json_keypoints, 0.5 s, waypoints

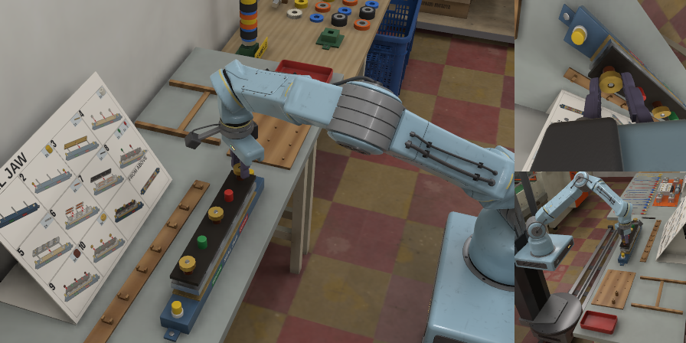R 627 21 114, 0 0 -100, -77 63 0, 27. Base. Camera 238 988 1003, 25 -71 -66, -94 -33 0
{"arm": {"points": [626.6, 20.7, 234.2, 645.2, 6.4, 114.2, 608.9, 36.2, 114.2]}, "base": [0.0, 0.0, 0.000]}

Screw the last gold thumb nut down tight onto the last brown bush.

{"arm": {"points": [613.1, 16.7, 232.2, 610.0, -1.7, 112.2, 617.7, 35.0, 112.2]}, "base": [0.0, -0.2, 0.000]}
